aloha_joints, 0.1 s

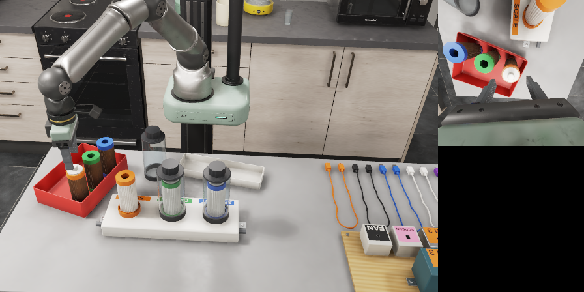R joints 18 41 -13 73 9 68 49, 598 -271 175, 0 0 -100, 99 16 0, 66. Torso joints 580. Base. Camera 1514 161 911, -81 -3 -59, -5 100 2
[0.318, 0.714, -0.228, 1.269, 0.163, 1.180, 0.859, 0.60, 0.580, 0.000, 0.000, 0.000]

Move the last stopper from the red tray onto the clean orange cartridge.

[0.327, 0.713, -0.210, 1.275, 0.150, 1.172, 0.781, 0.60, 0.580, 0.000, 0.000, 0.000]
